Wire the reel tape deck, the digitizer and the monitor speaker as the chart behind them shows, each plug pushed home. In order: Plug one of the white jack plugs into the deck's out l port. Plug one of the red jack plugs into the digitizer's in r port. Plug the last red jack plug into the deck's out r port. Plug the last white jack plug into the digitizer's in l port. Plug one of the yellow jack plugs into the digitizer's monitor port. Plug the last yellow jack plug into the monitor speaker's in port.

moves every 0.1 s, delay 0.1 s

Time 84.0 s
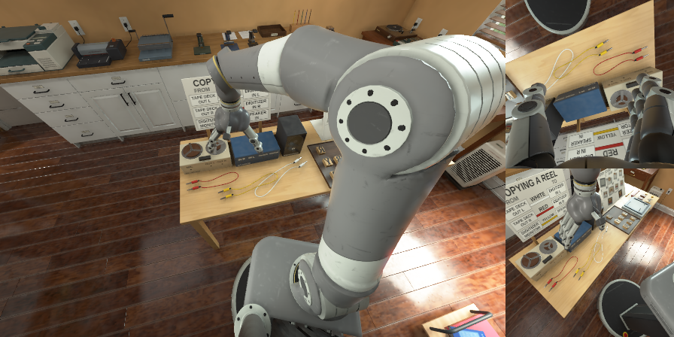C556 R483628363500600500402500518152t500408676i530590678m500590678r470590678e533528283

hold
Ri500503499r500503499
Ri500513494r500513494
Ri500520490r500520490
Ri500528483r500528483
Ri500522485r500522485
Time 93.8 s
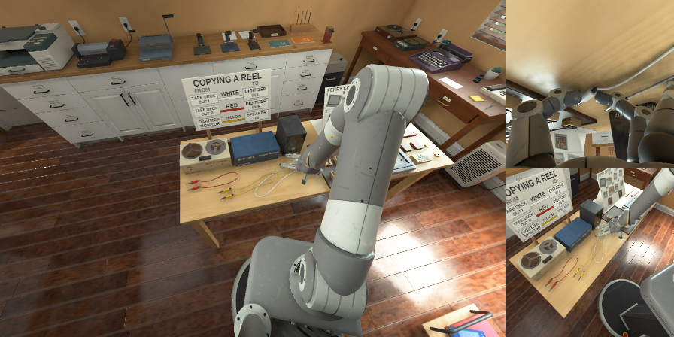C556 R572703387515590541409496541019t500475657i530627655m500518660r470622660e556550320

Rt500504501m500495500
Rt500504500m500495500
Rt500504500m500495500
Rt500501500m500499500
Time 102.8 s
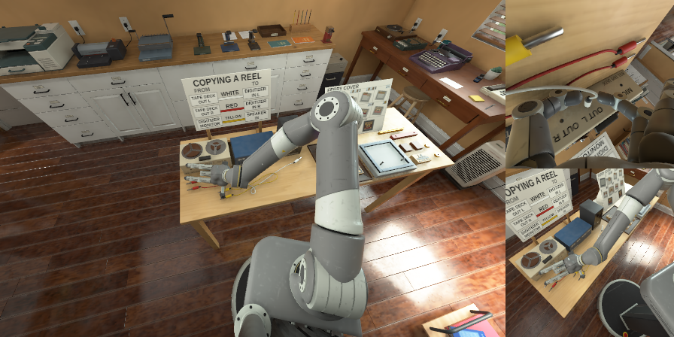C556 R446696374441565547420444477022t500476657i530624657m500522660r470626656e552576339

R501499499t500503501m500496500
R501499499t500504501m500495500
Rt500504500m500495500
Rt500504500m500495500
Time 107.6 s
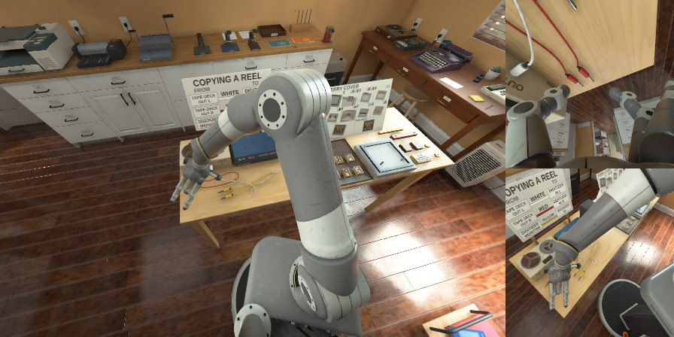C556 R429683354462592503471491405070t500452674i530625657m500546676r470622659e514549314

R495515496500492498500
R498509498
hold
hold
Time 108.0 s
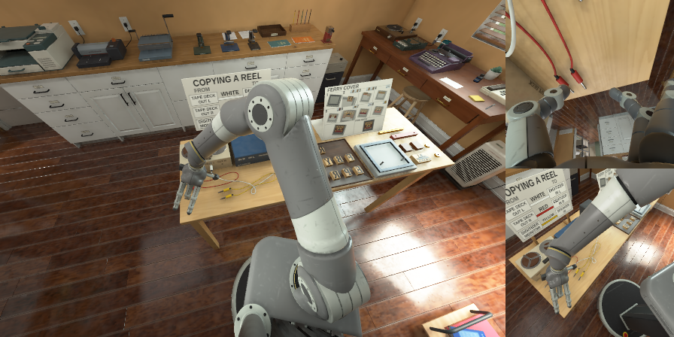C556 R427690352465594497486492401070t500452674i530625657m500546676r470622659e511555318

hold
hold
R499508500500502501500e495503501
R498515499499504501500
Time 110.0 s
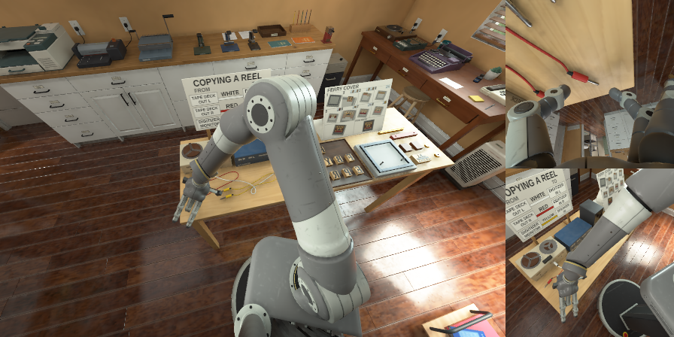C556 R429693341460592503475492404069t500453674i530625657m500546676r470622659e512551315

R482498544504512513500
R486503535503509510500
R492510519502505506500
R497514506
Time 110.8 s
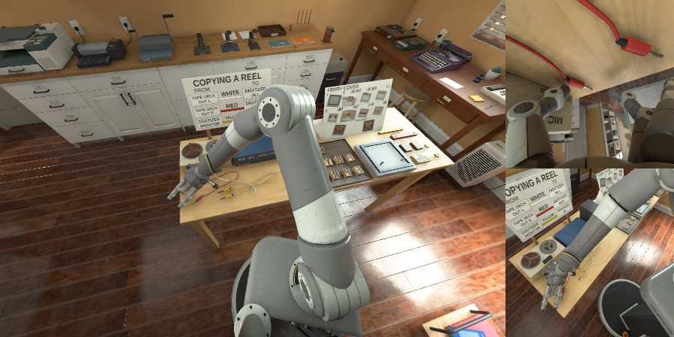C556 R421698362445582517459491409070t500452674i530625657m500546676r470622659e516564328

R507503483
R508503480
R507501480
R507497481t500501500
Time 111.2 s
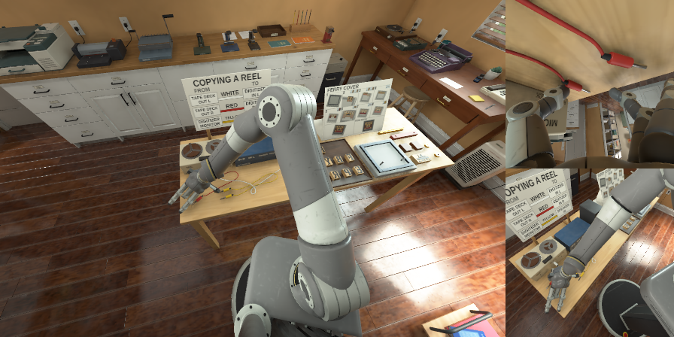C556 R423698356445581518459492409071t500451674i530625657m500546676r470622659e516562327

R506486487499496498500
R505477494500491495500
R508481492501484491500
R510491488500479488500e499489489
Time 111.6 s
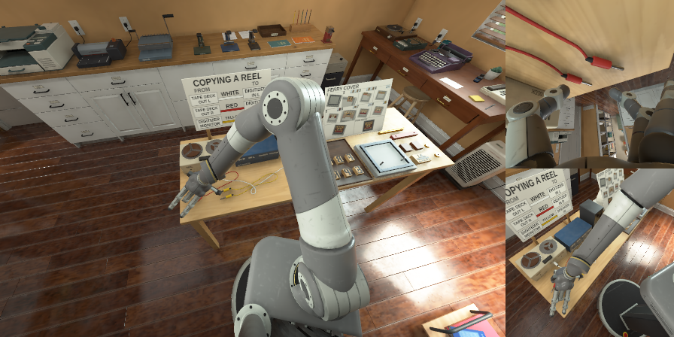C556 R425693350446583514465493407071t500452674i530625657m500546676r470622659e518555322

R511496488499477488500e499495494
R511498489499478490500
R509502491499484493500
R505506494499490496500
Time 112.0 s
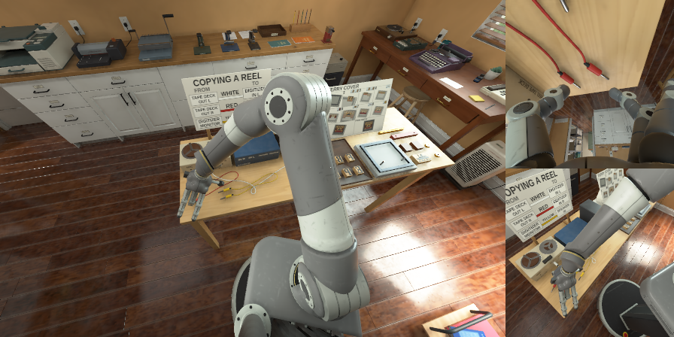C556 R431690344459591498496497400070t500452674i530625657m500546676r470622659e519552319

R502504497
hold
hold
hold
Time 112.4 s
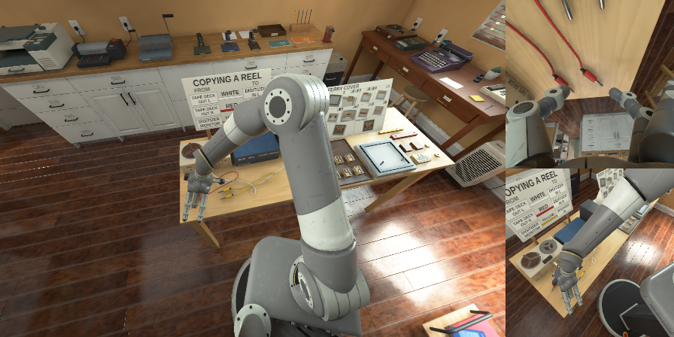C556 R432691343462592494505496400070t500452674i530625657m500546676r470622659e518554320

R500501500500497500500t500504495m500495494r500502498
R501502500500494500500t500509490m500488484
R501503501500490500500t500512484m500488485
R501504501500487500500t500511487m500490490r500503497
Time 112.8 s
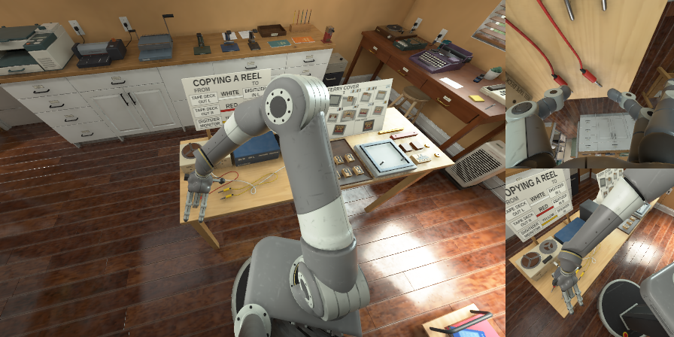C556 R432692343463592492510496401060t500456671i530625657m500539670r470622660e519555322

R502504501500485499500t500507492m500491497
R502504500500484500500t500504497m500494499e509517517
R502505500499484500500m500495500e513520520
R502505502500484500500t500502501m500496500e511521518
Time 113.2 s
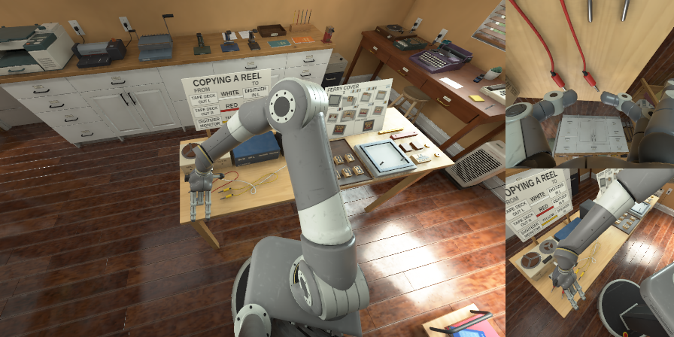C556 R433694343466593484532496405036t500468657i530625657m500527660r470621660e523561328

R501508501500486500500t500505502e508522517
R501512500500489500500t500504500m500498499e506523516
R501514499500494500500t500507499i500496504m500494497r500501499e505520513
R502515498500498500500t500500499i500499500m500498499r500504496e505517510
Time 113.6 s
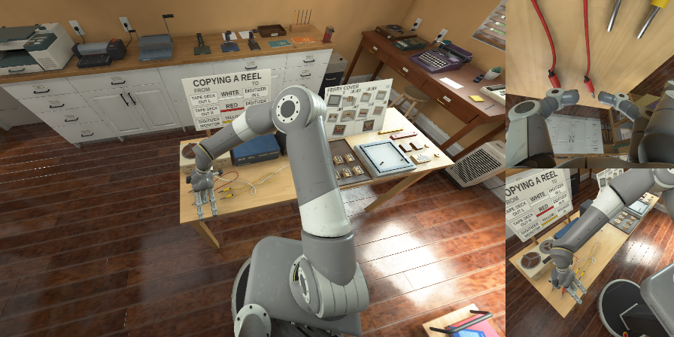C556 R434698343470593477552496415029t500472658i530625657m500524660r470621660e527570335

R503511496t500503499i500497503m500493498r500502498e505511507
R505507495t500500501i500502498m500503502r500505496e506506504
R504504496t500501501r500503497e505504503
R502504497r500505496e503505503
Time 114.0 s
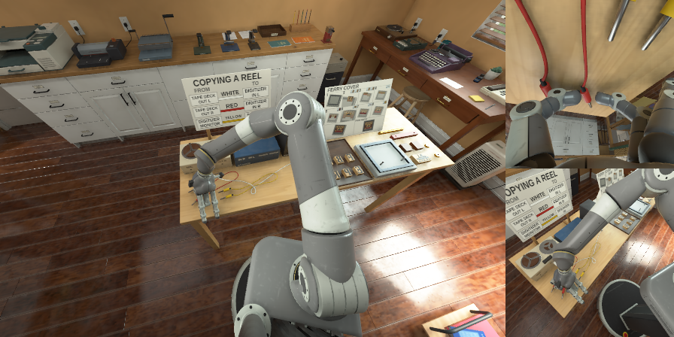C556 R435703341471593477554496416021t500474657i530623658m500519658r470620661e529575339

R501504499i500504496r500505496e502505503
hold
Ri500504496r500503497
Rt500500502i500505496
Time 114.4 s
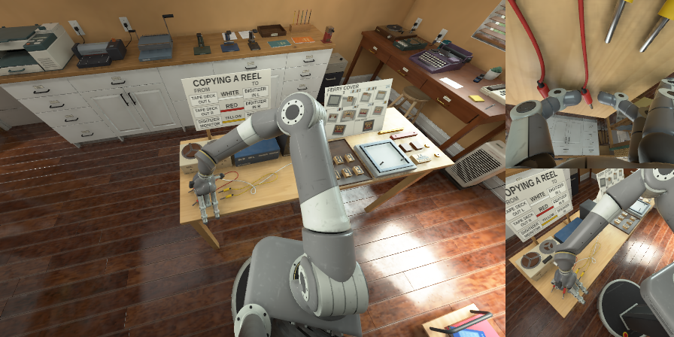C556 R435703341470593477553496416025t500475657i530622660m500523660r470624658e530577340

Rt500504502i500503497m500496500
Rt500504501m500495500
Rt500504501m500495500
Rt500503501m500495500
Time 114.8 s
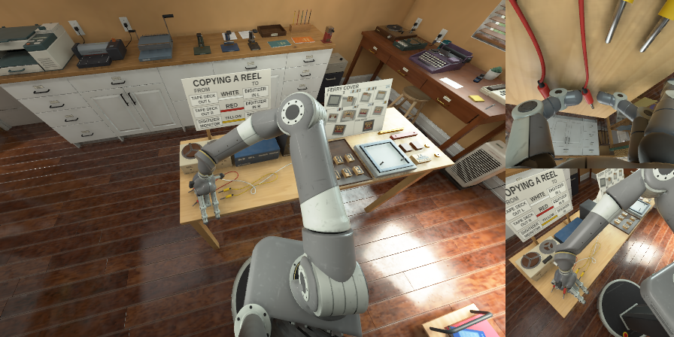C556 R435703341470593477554496416021t500477657i530624657m500521660r470625657e530577339

Rm500495500
Rt500503501m500495500
Rt500503501m500495500
Rt500499501m500499500
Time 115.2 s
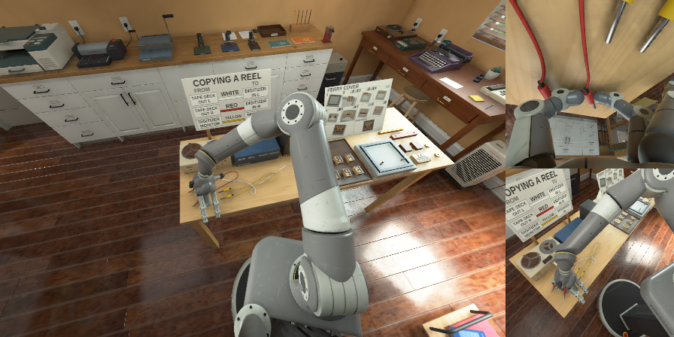C556 R435703341470593477554497416013t500479657i530625657m500515660r470625657e530577339

Rt500505497i500497503m500490494r500497503
Rt500511494i500493506m500480487r500493506
Rt500516490i500493506m500474481
R501502499t500515492i500492506m500476483r500492506
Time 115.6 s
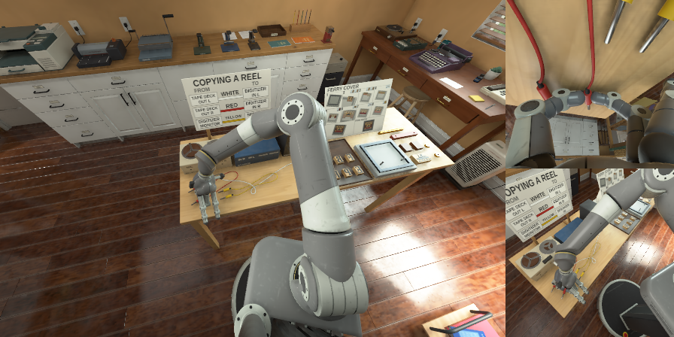C556 R435703341470593477554496416007t500481656i530622659m500511659r470622659e530577340

Rt500517492i500492506m500474483r500492506
Ri500492506r500492506
Ri500492506m500474482r500492505
Ri500507494r500508493
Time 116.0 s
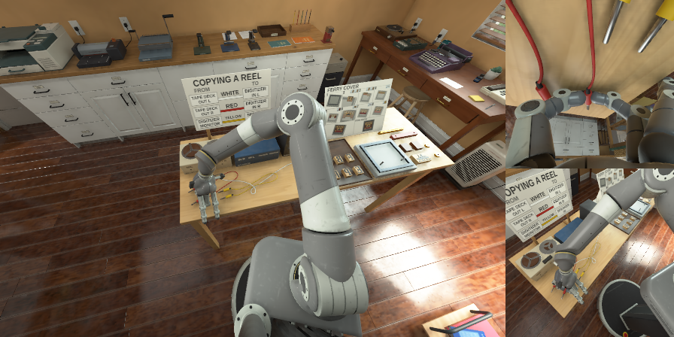C556 R435703341471593477553496416006t500482656i530618662m500511660r470613667e530577340

Ri500514487r500515488
Ri500514486r500514489
Ri500508492r500508493
Ri500499501r500504497
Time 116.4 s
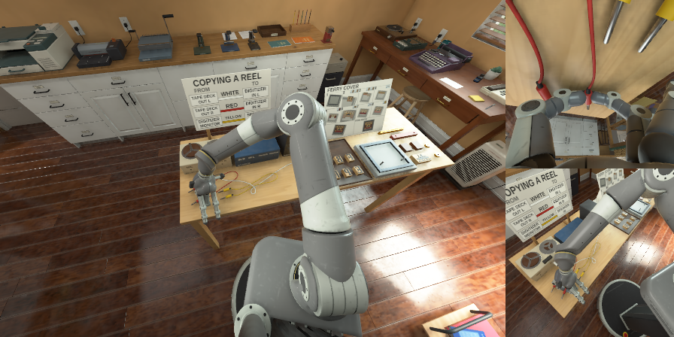C556 R435703341471593477553496416006t500482656i530629653m500512660r470623659e530577340

Ri500498502
Ri500497503
hold
hold
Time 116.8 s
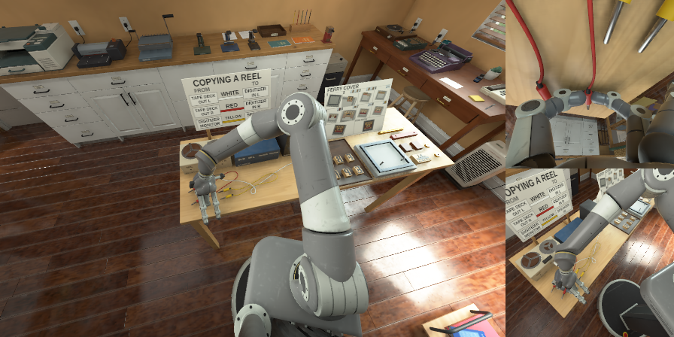C556 R435703341470593477553496416006t500482656i530626655m500512660r470627655e530577340

hold
R505496502500502499500
R510489505499505499500
R517486509499512499500
R524488512499520497500
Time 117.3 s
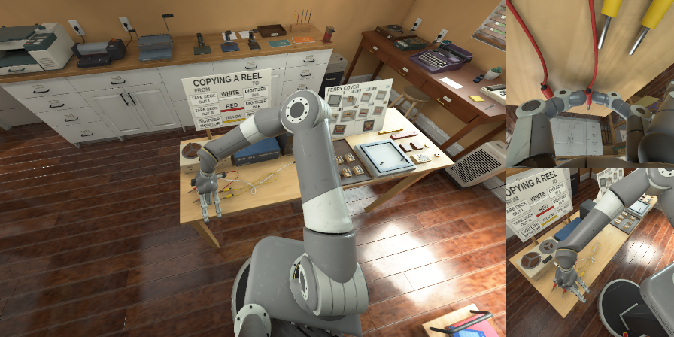C556 R439700343470593478548495412005t500483657i530626655m500511660r470626655e533574339

R527491514499525497500
R527494514498527498500
R526495514498527499500
R525497513498528499500
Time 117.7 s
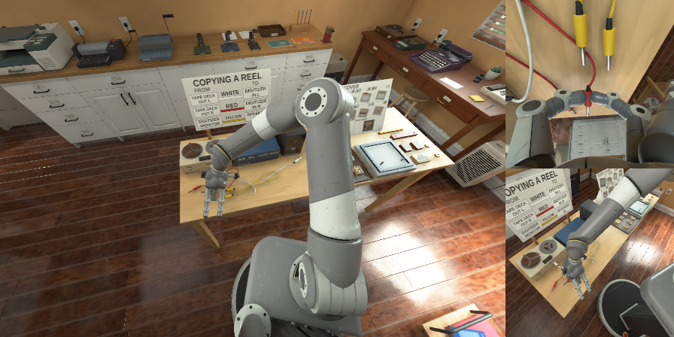C556 R450697349467594488510491401005t500483657i530626655m500511660r470626655e539564333

R523498511497528500500
R522497511497527501500
R523498512497527502500
R523498512497527503500
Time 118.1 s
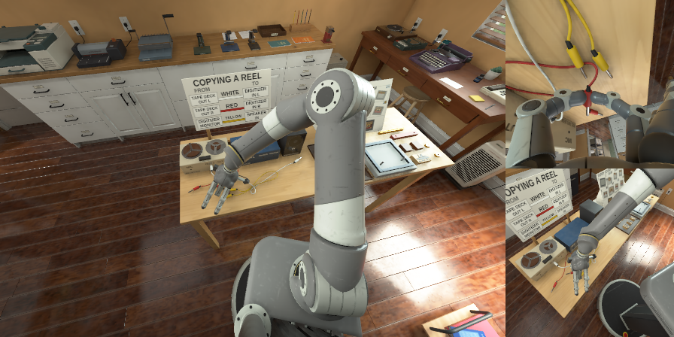C556 R461695354463593500468487406005t500483657i530626655m500511660r470626655e542556326

R522498511497528503500
R523498512497528504500
R523498512496527505500
R524499513496527506500
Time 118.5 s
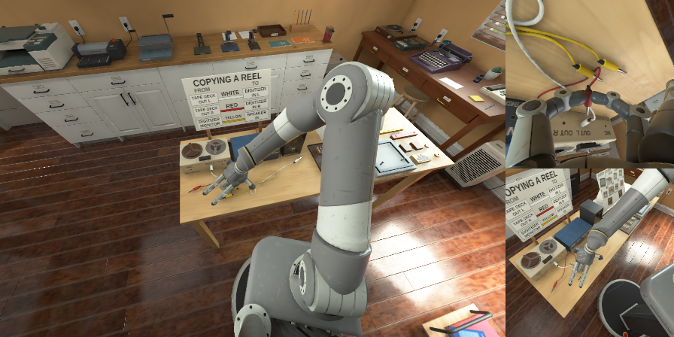C556 R471695360460591512432479430005t500483657i530626655m500511660r470626655e545551322

R525499515496526507500
R525499516496525508500
R526500518496524508500
R523500520496521507500
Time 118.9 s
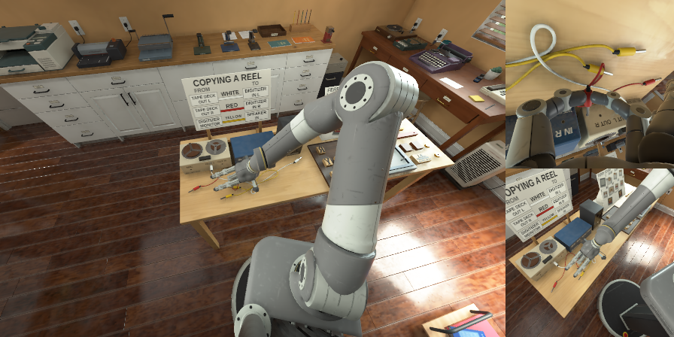C556 R482694367457587523413466464005t500483657i530626655m500511660r470626655e553550320

R515502520497513505500
R508504518499506503500
R503502511
hold
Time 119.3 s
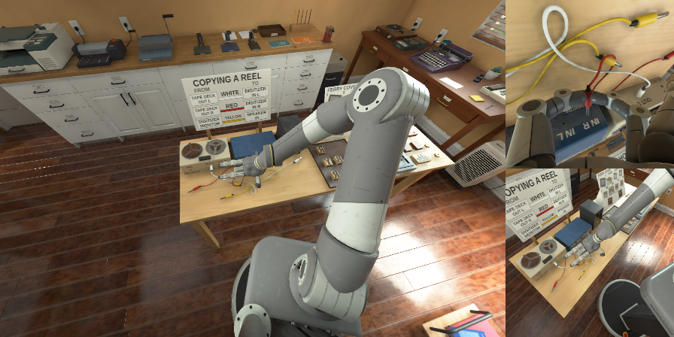C556 R488695375456585527411459482005t500483657i530626655m500511660r470626655e562554322

hold
R500500500
hold
hold
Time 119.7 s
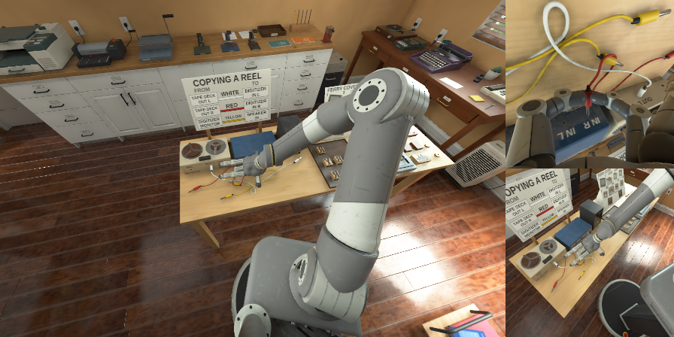C556 R488695375456585527411459481005t500483657i530626655m500511660r470626655e562554322

R500500500498499500500
R500500501494497500500
R500500502490495501500
R500499502488494502500e513514508
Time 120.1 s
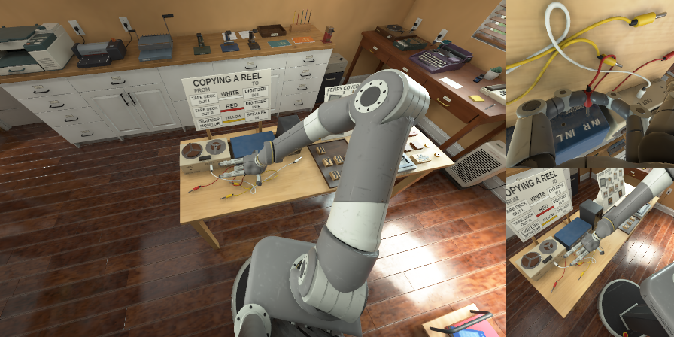C556 R488695376455587521411458481005t500483657i530626655m500511660r470626655e564555323

R501499502487493502500
R500500502487493502500
R500500502489495502500
R500500501493497501500
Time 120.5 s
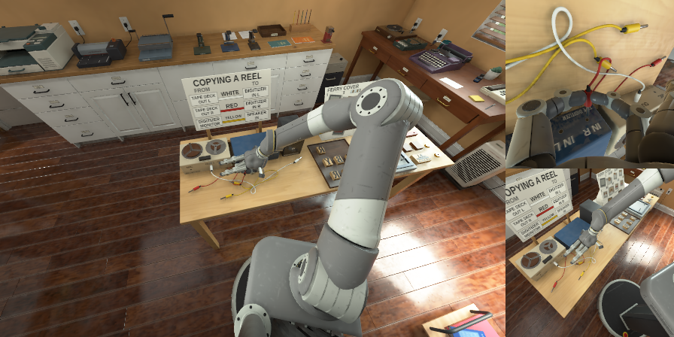C556 R488695376451587500414452481005t500483657i530626655m500511660r470626655e568562326

R500500500496498500500
hold
hold
hold
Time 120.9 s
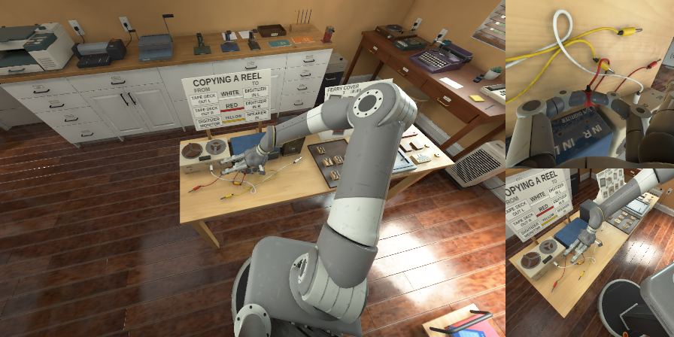C556 R488695376451587494415450481005t500483657i530626655m500511660r470626655e569565328

R500500505500501501500
R499500509
R498500508
R498499506
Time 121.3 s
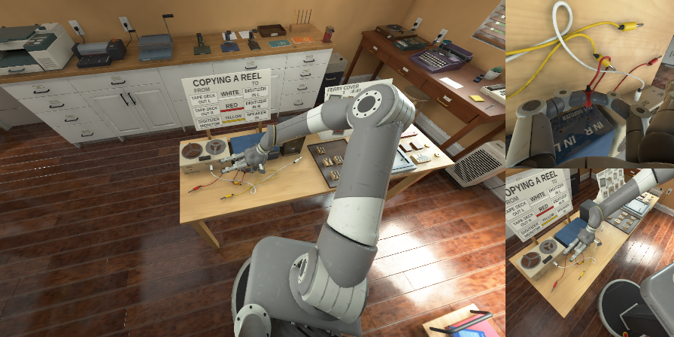C556 R487695378450586494415450482005t500483657i530626655m500511660r470626655e569566329

R499499505
R499500505
R499500505
R499500506
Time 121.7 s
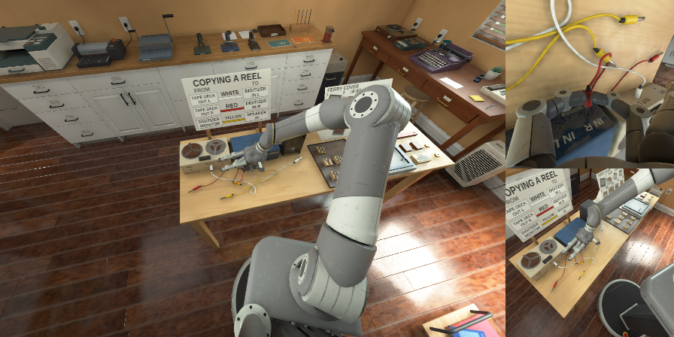C556 R487695381450586494415450482005t500483657i530626655m500511660r470626655e568567330

R499500508501500500500
R499500509501499500500
R499500510502499500500
R499500511
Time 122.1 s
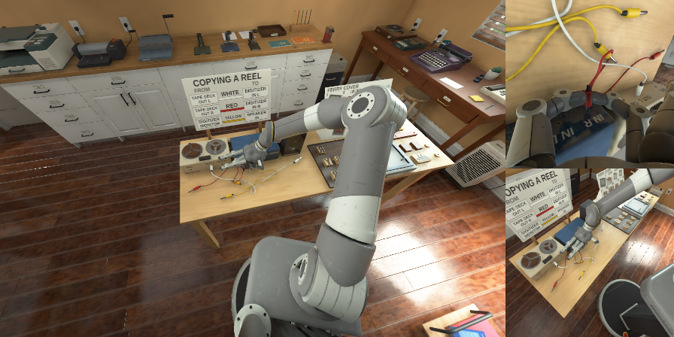C556 R486695384450586495416450480005t500483657i530626655m500511660r470626655e568568332

R499500510
R498499514
R497499516
R498500516
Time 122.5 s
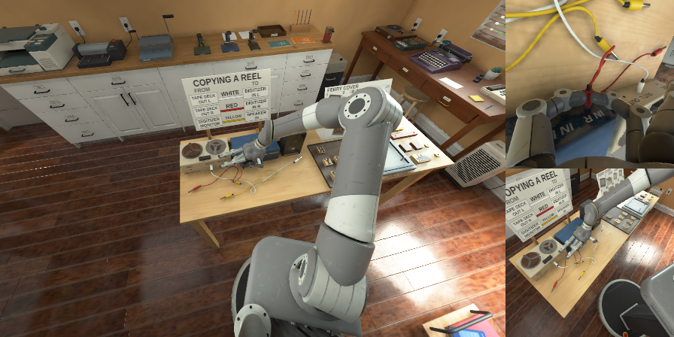C556 R485695387450586495416450480005t500483657i530626655m500511660r470626655e567569333

hold
hold
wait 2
R500500506t500512493m500480486
R501500504t500504498m500492496
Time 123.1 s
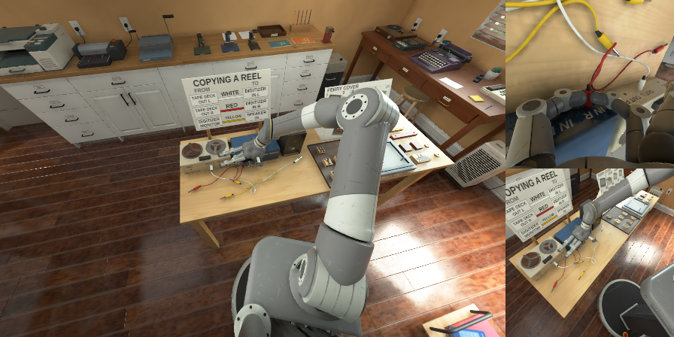C556 R485695388450586495416450480005t500483657i530626655m500511660r470626655e566570334

R502499503t500499500m500501500
R503496502t500498500m500502500
R507489500t500496500m500503500
R511480496500499501500t500495500m500504500
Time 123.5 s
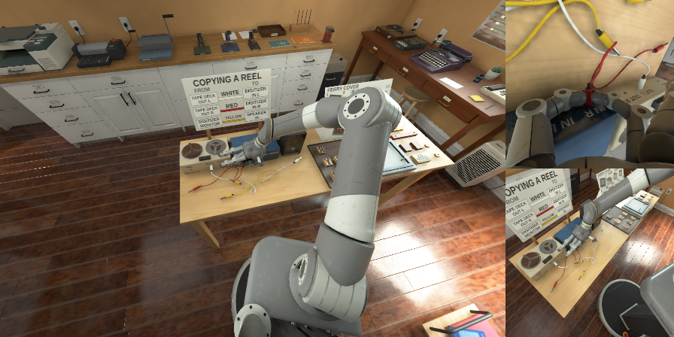C556 R486694388450586496416450480007t500482657i530626655m500513660r470626655e567569332

R513468489502496500500t500490501i500499501m500512500r500499501
R512460481505491499500t500493501
R504457471508484499500
R494460464510478499500r500499501
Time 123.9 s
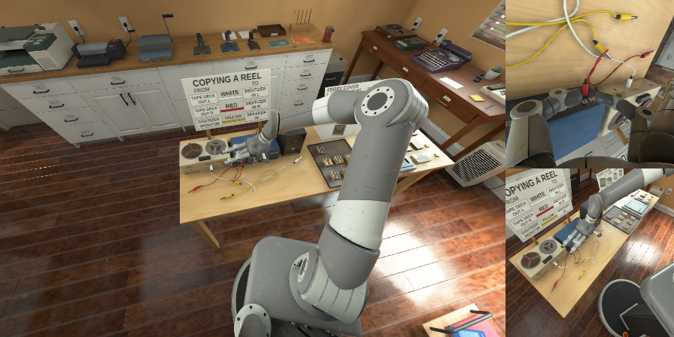C556 R491681383451587496417451472024t500474657i530625656m500522660r470626656e571559323

R481473463511475499500
R468488465511474499500
R460500470511473499500
R458507476511473499500
